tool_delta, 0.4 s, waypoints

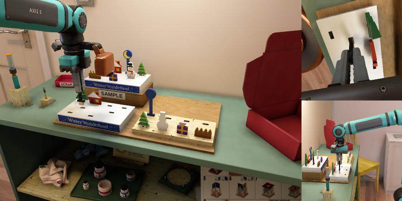R -247 335 774, -1 100 0, 31 0 95, 7. Camera 454, 0 45 90, 100 1 0

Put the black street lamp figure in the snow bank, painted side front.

R496500509500500500493
